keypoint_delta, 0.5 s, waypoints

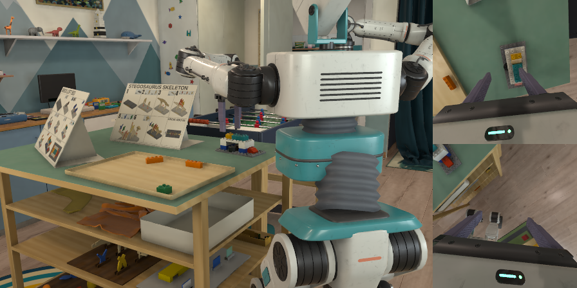R 456 161 1480, 0 100 0, 98 0 19, 128. L 51 284 1600, 0 100 0, 67 0 74, 80. Base. Camera 394, 0 22 98, 100 2 0

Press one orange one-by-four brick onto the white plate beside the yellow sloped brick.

R499500500501500500501500500 L329520417517500482486501518 B500500500
